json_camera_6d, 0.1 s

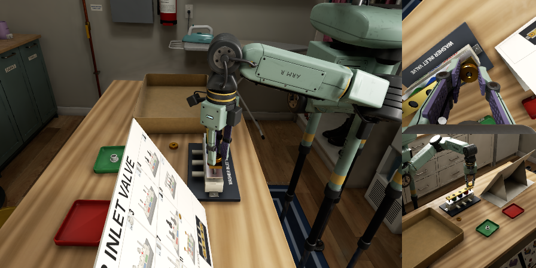R 37 49 642, -4 85 52, -56 41 -72, 27. Base. Camera 1383, 4 -85 -52
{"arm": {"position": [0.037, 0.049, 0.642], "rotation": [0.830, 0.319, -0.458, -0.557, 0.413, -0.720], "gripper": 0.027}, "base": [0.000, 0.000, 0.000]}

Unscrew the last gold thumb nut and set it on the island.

{"arm": {"position": [0.037, 0.050, 0.642], "rotation": [0.993, 0.092, -0.074, -0.111, 0.514, -0.851], "gripper": 0.023}, "base": [0.000, 0.000, 0.000]}
